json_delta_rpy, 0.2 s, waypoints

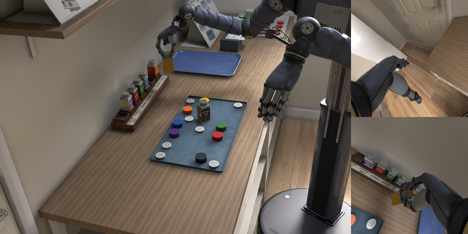R 267 -697 1108, 0 1 -100, 43 -90 -1, 28, tips 15 26 124, 24 69 125, 6 69 125, -10 43 56, -22 42 51. L 565 84 1265, 0 0 -100, -100 0 0, 96, tips 15 12 123, 21 -106 124, 4 -106 125, -13 -107 122, -28 -104 102. Base. Camera 1422 618 1882, -56 -63 -54, -71 70 -7

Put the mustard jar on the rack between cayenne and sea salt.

{"right": {"position": {"x": 2.1, "y": -46.7, "z": 4.6}, "rotation": {"roll": -0.7, "pitch": 0.1, "yaw": -9.5}, "grip": 0.13, "thumb": {"thumb_x": 1.1, "thumb_y": 16.1, "thumb_z": -4.1}, "index": {"index_x": -1.0, "index_y": -7.9, "index_z": -1.8}, "middle": {"middle_x": -0.2, "middle_y": -7.3, "middle_z": -2.5}, "ring": {"ring_x": -0.1, "ring_y": -0.6, "ring_z": 0.2}, "little": {"little_x": 0.7, "little_y": -0.8, "little_z": 0.8}}, "left": {"position": {"x": 0.0, "y": 0.3, "z": 0.0}}}
